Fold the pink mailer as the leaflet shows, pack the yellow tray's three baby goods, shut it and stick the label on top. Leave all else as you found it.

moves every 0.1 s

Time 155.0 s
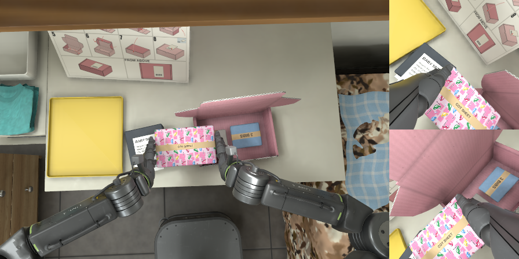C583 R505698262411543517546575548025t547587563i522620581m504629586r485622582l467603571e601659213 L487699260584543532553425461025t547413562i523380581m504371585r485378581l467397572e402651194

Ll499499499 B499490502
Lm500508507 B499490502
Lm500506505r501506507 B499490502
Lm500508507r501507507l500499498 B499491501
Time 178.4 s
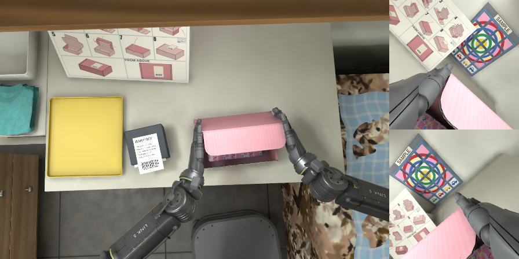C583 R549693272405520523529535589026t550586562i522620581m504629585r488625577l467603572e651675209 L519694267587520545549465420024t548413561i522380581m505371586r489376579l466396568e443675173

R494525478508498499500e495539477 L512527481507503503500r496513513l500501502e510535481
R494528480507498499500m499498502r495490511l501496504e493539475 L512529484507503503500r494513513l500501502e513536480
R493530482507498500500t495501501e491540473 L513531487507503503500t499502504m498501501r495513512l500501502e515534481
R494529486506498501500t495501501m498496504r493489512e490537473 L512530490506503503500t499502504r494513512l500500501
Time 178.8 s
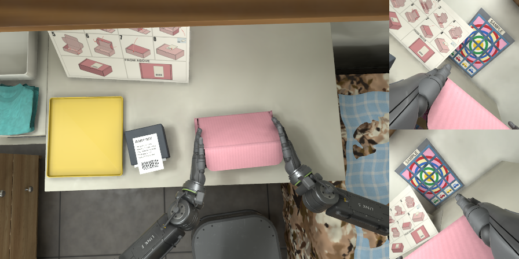C583 R549701265406522526530521593026t547587563i522620581m504630585r490625576l468603573e650687200 L520703260585520548552478417023t545411561i522380581m504371586r490378581l466397570e446687164

R499518491502498502500t496501501i500499501r492488514l500496503e494525479 L507518494t500503505m499500500r493512511l501500501
R504505496498498503500t500501500i500500501m500498503r491487515l500497503e500511487 L500505497499503499500m499500500r493512511l501500501
R508494500496498504500t502500499i500501500m501500500r492488513 L493493498497503497500t501500499r493514512
R511490502495498504500t501500499m501501499r492487512l502498502 L488489499496503496500t501499497m501500500r495513512
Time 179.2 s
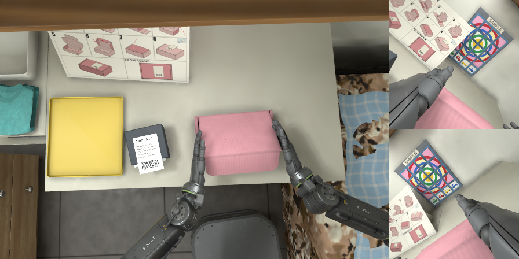C583 R551704264406521526530520593024t546588563i522621581m503628587r486620584l465601573e650693195 L520706259586521547551481416026t545414565i522380581m503371586r483379583l467397571e446689162

R515485504494498504500t501500500l502499501 L483484500495502496500
R521480507493498504500r495491508l502499500 L479479502494501496500r498509507
R524477509492499504500l500502498 L475475503493501496500r500506504
R526476508491499503500t501500500r497499501 L475475503493502498500t500499500r504494495
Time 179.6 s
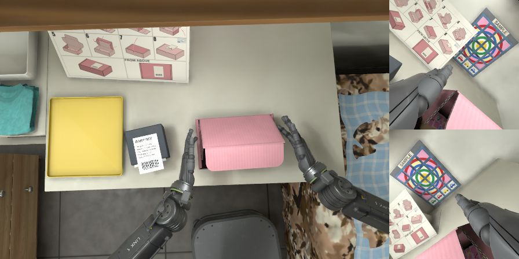C583 R558697267404519522527530592025t547587563i522621581m504628586r480610594l467601573e656685196 L512698260588520544548471417025t546413562i522380581m504371586r479391593l467397571e440679162

R524482501488499499500t500500499r501503497l499503498 L481477504495506509500r505491494
R523488494484499496500r505509492 L488479504496511522500r505491493
R523494489481499493500t498501500r506509492 L492481504497515531500r503494494
R523495487480499492500t499501500l500501499 L494482504497517535500r501496495
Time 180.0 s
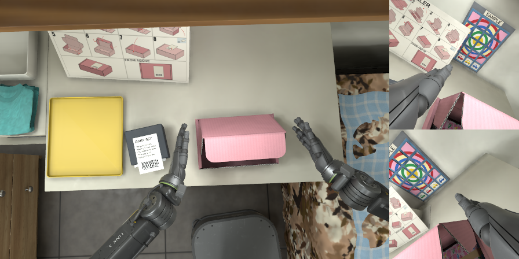C583 R566693265405528517529546584025t547587562i522621581m504628586r484618586l466603572e664672198 L507692261584544531544479413024t546412562i522380581m504371586r485380584l467397571e435662167

R522496486480499492500t499501501r502504495 L496482503497517536500t501500500
R520497487481499493500t501500500r501503496 L497481503497517536500e506460523
R514498491487499495500t499500500e504487500 L498482503497517536500e510465524
Re503489501 L498482504497518535500e513468525
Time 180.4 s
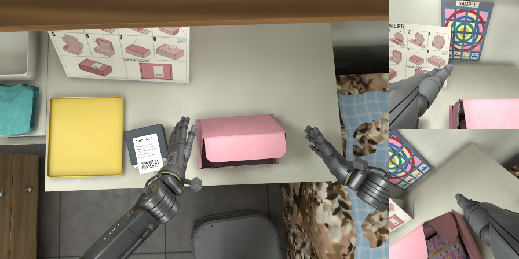C583 R573693261408537510532559574025t546588562i522621581m504628586r485621582l466604571e668663197 L505687262562578513531491405025t548413562i522380581m504371586r485378582l467397571e436647175

R502499498t500500501l500500499 L499483503497518535500t499500500e516472526
Rt501500500 L499483503498517535500e518472525
L499484503498517536500t500500501
Rt499500500l500501499 L503485504498516534500t499499500
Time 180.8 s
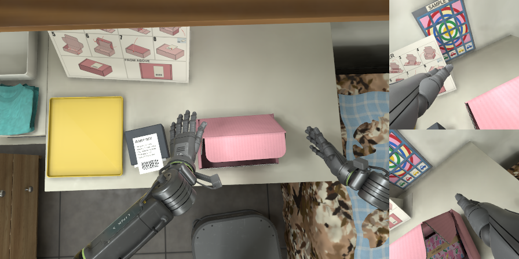C583 R573693261408538509532560574025t547587562i522621581m504628586r486622582l467603572e668662197 L503683263525597501513497401025t547413563i522380581m504371586r485378582l467397571e442637183

L518485507498514529500e532473532
Rl500501499 L535488510498510522500t501500500e540474536
Rt501500500l500501499 L549490513499506513500
L557492514
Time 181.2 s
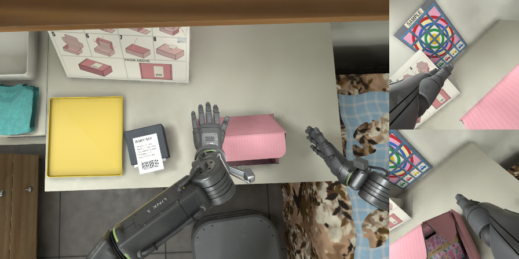C583 R573693261408538509532560574025t546587562i522621581m504628586r486622582l467604571e668662197 L512679267501600496502496400025t548413562i522380581m504371586r485378582l467397571e454628195

L560493514t499500500
L557494513
L539496508
L519497503
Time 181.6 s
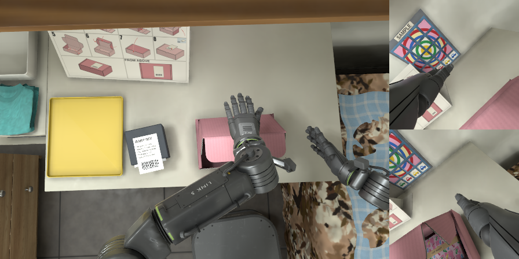C583 R573693261408538509532560574025t547587562i522621581m504628586r486622582l467604571e668662197 L533677272499600496501496400025t547413562i522380581m504371586r485378582l467397571e470627206

Lt498499500
Lt499499500
Lt501500500
Lt501500500
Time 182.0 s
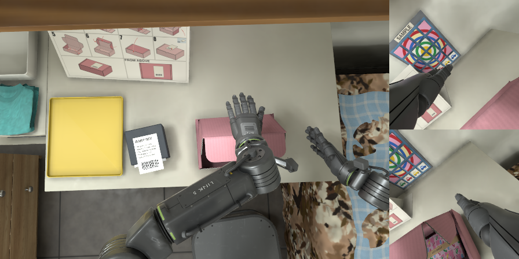C583 R573693261408538509532560574025t547587562i522621581m504628586r486622582l467604571e668662197 L533677272500600497501497400024t547413562i522380581m504371586r485378582l467397571e471627206

hold
L499500499
L498500499e500496499
Lt501500500e501497500
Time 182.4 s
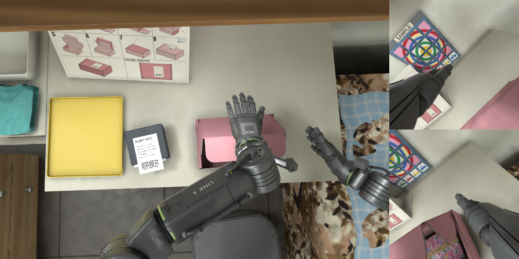C583 R573693261408538509532560574025t547587562i522621581m504628586r486622582l467604571e668661197 L533677272500600497501497400024t547413562i522380581m504371586r485378582l467397571e471627206

L498499499
hold
hold
Lt502501501i500501502
Lt513514509i499507509m500505505r500502502
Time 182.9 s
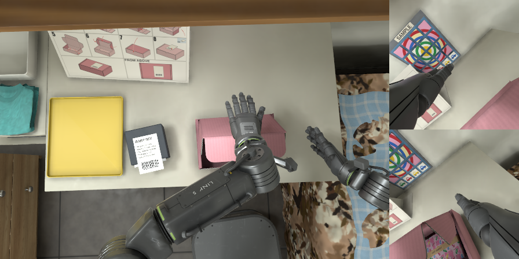C583 R573693261408538509532560574025t547587562i522621581m504628586r486622582l467604571e668661197 L533677272500600497501497400025t549414563i522380582m504372586r485378582l467397571e471626206

Lt517538524i497518516m500515512r502508508l501503503
Lt501562536i496526519m500528516r503518515l504507508
Lt467576534i497519513m500529513r503521515l508514513
Lt454561520i498514507m500521507r502517510l508512511
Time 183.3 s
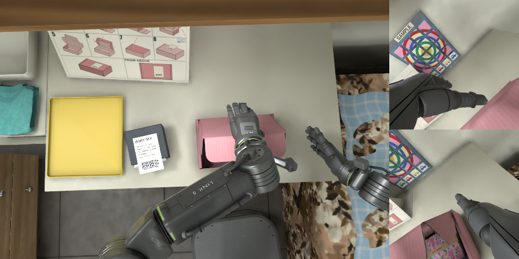C583 R573693261408538509532560574025t547587562i522621581m504628586r486622582l467604571e668661197 L533677272500600497501497400067t545483604i518405602m504402604r488398597l472406582e471626206

Lt461535506i499508503m500512503r502514506l505508506
Lt481519497r501510504
Lt490509498l501501501
L500506496502501500500t495501500i501500500m499502500r500507501l501502502
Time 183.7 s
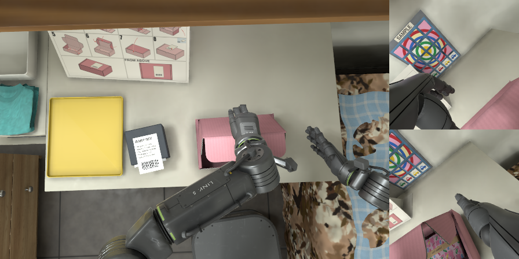C583 R573693261408538509532560574025t547587562i522621581m504628586r486622582l467604571e668661197 L533677272500600497501497400081t515510603i517415605m504410605r489410602l476413586e471626206

L502519491505502500500t497491502i500502500m499503500
L502531488507503500500t499497501i501500500r500501500
L503537486508503501500t499496501i500499500m500502500r500501500
L502537488507503501500t500488502i500503501m500504501
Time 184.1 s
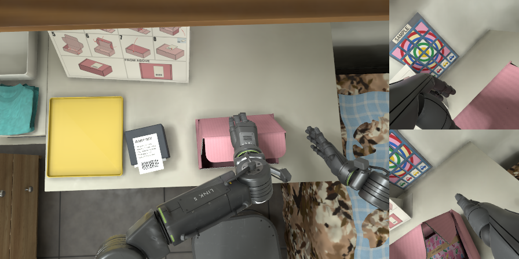C583 R573693261408538509532560574025t547587562i522621581m504628586r486622582l467604571e668661197 L534688269499600505498505400077t513504605i518417606m503413605r489414602l476415587e469631206

L501535493t500499500i500496499m500501500
L500533498t500493501i500501500m500502500e502517503
L499532502t501488501i500505501m500504500e505516504
L499532502t500508498i500498499m500500499e506516504
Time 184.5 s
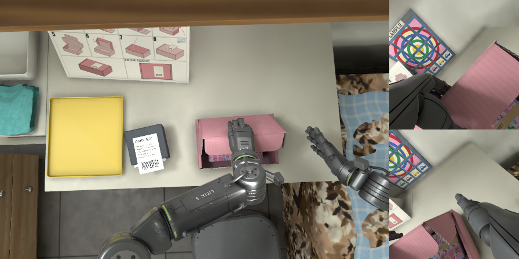C583 R573693261408538509532560574025t547587562i522621581m504628586r486622582l467604571e668661197 L534699268498600507497507400064t512495607i518420607m503417606r489414602l476415587e469637207

L499532502t500513497m500499500
L499529502499500499500t500516497
L499522503497500499500t500509498i500499500
L499519503494500499500
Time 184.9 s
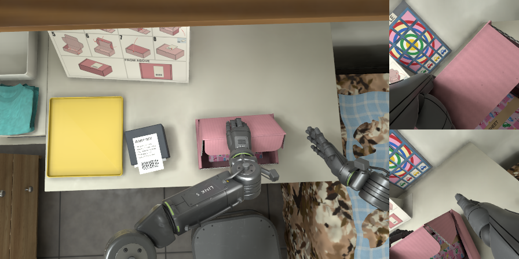C583 R573693261408538509532559574025t547587562i522621581m504628586r486622582l467604571e668662197 L534708269499600505497505400081t513515602i518412605m503414605r489414602l476415587e470642208

L499520503493500500500t500499501i500502501
L499516501498500500500t500485505i500507502m500502500r500504500l500501501
L499514496507500501500t500486504i500506501r500505500l500504502
L499517492515500501500t500491503i500508502m501505501r500501500
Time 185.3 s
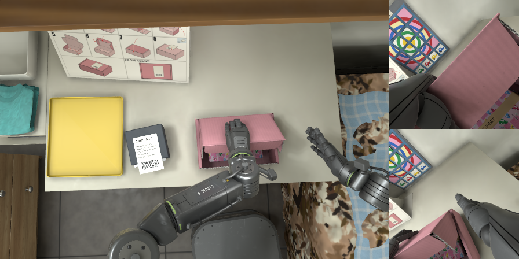C583 R573693261408538509532559574025t547587562i522621581m504628586r486622582l467604571e668662197 L534711270499600506497506400081t512508604i518412605m503413605r489416602l476416588e471645208

L499520491518500501500r500502500e494518496
L499521491519500501500
L499522492519500500500m500504501
L499523493520500500500m500503500r500502501
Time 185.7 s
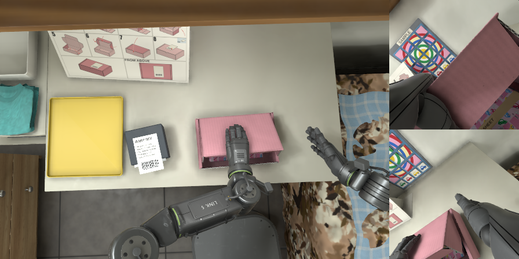C583 R573693261408538509532559574025t547587562i522621581m504628586r486622582l467604571e668662197 L534718267496594534496534406080t513506605i517412604m503413605r489417602l477421590e470652207

L498523494520500500500
L499518495t499499500
L498509495497501498500r500501500e499502499
L498501495484501496500e495485501
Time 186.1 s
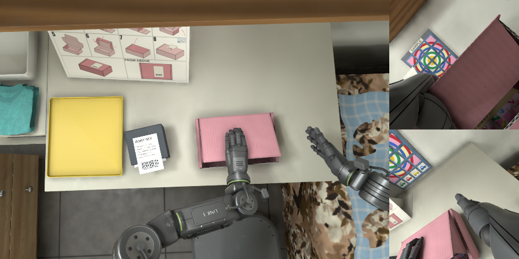C583 R573693261408538509532560574025t547587562i522621581m504628586r486622582l467604571e668662197 L535721266496589545496545411081t513507604i517410604m503411604r489414602l477420590e470660205

L497497495477501496500t499499500i501508502r501502500e494477502
L498497493476500496500t499500500i501509503m501505502r501503501e496478502
L499497491478500498500i500510503r500504501
L499498488481500499500t500499500r500505502l500497499
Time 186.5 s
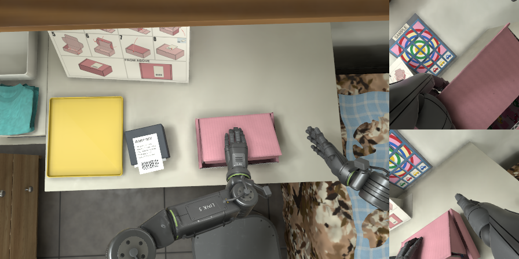C583 R573693261408538509532560574025t547587562i522621581m504628586r486622582l467604571e668661197 L535719264499597525497525403081t512510603i518404601m503404603r489408600l477419590e468653206

L499498486482500499500t500495501i500516505m500512502r500507502
L499500486482500500500t500494502r500507502l500501500
L499501490480500500500r500507502l500499500
L499504493480500500500m501513503l500498499
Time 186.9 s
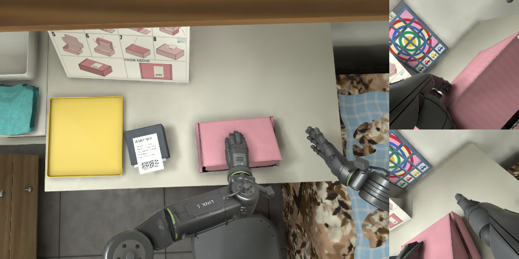C583 R573693261408538509532560574025t547587562i522621581m504628586r486622582l467604571e668661197 L535717260499600509497509400081t513512603i517403601m503403602r489407600l477418589e468648206

L499506495480500500500t499493502l500500501
L500511495479500501500i500519506m501517504r501507503l500498499
L499515497478500501500t500490503i500516506m501515504r501507503l500499500
L500514499480500500500i500515505l500501500e513500506
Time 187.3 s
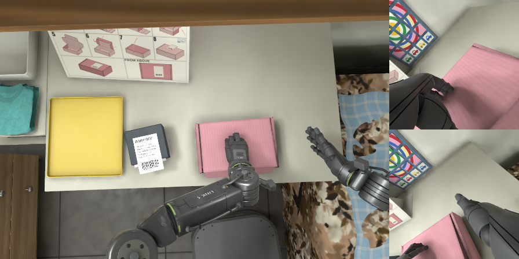C583 R573693261408538509532560574025t547587562i522621581m504628586r486622582l467604571e668661197 L535719259499599490497490401081t513507604i517413605m503407603r490413602l477417588e470647207

L499508499t500490502i500509502m501512502l500501500e508497504
Lt500501499i500501500m501508502r500501500l500498499e506500503
Lm501509503
Lm501511503
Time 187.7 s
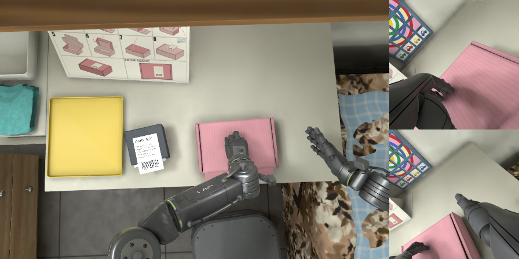C583 R573693261408538509532560574025t547587562i522621581m504628586r486622582l467604571e668662197 L535719259499599485497485401081t513505604i517413605m503407603r490414603l477416588e472645208

Lt500502500i501502501m501513504
Lm501515504
L499500499500500500500i501502501m501516504
Lm501518504
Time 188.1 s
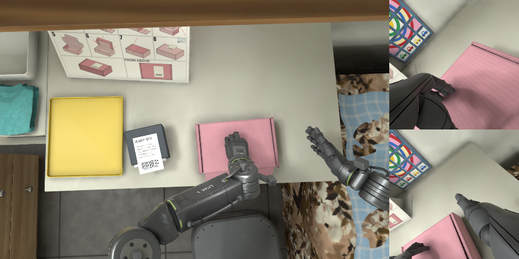C583 R573693261408538509532560574025t547587562i522621581m504628586r486622582l467604571e668662197 L535719259499599487497487401080t513506604i518415606m503414605r490414603l477415588e471645208

Lm501517503
hold
Li499499500m500506501
Lm500503501
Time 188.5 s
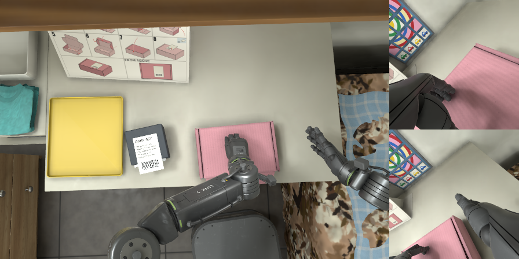C583 R573693261408538509532560574025t547587562i522621581m504628586r486622582l467604571e668662197 L535719259499599486497486401076t513506604i518415605m504422607r490414603l477415588e471645208

Lm500501500
L499502498498500500500m500499500
L499506496495500500500m500498500
L499508494493500499500m500497500
Lm500496500
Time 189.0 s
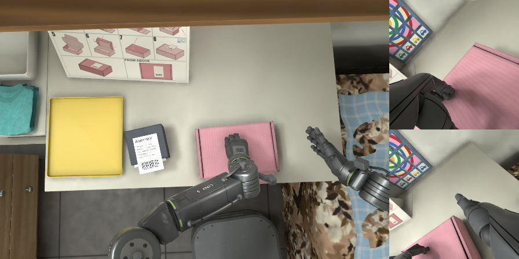C583 R573693261408538509532559574025t547587562i522621581m504628586r486622582l467604571e668662197 L535719259499599483497483401077t513506604i517415606m504420605r490414603l477415588e472645208

Lm500496501
L499508497496500500500m500497502
L499508497m500496502
R500500500 Li501501500
L498508498m500495503
